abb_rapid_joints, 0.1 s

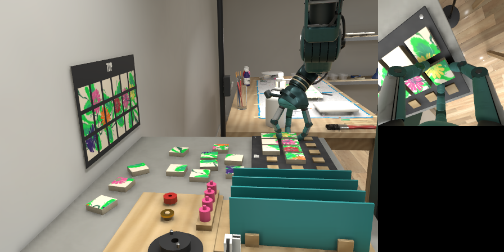R joints 99 29 53 36 -107 53, 91 -408 32, 9 -1 -100, -86 -50 -7, 50, tips 0 -35 152, 25 15 152, -31 18 152. Torso joints 838. Base. Camera 208 659 366, 19 -94 -27, -98 -19 -5
MoveAbsJ [99.0,28.5,53.0,36.4,-107.4,53.0], vmax, fine, tool0;
g_MoveTo 50.1;
Set_thumb [0.0,-35.3,151.9];
Set_index [25.2,14.6,151.6];
Set_middle [-30.8,17.8,152.3];
Set_torso [837.9];
Set_base [0.0,0.0,0.0];

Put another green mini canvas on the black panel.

MoveAbsJ [99.0,28.5,53.1,36.4,-107.4,53.0], vmax, fine, tool0;
g_MoveTo 51.5;
Set_thumb [0.0,-36.9,151.9];
Set_index [26.2,15.0,151.6];
Set_middle [-31.9,18.3,152.4];
Set_base [-0.2,0.0,0.0];
